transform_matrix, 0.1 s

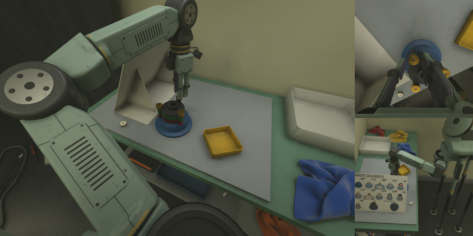R 674 160 148, 0 0 -100, -67 -74 0, 34. Base. Head 18 45. Camera 233 25 459, 67 22 -71, 31 -95 0
matrix: 0.742 -0.671 -0.002 0.674 -0.671 -0.742 0.002 0.160 -0.002 0.000 -1.000 0.148; gripper: 0.034
base: 0.000 0.000 0.000
head: 0.314 0.786

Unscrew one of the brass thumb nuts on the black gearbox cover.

matrix: 0.733 -0.680 -0.002 0.674 -0.680 -0.733 0.002 0.160 -0.003 0.000 -1.000 0.133
head: 0.313 0.786
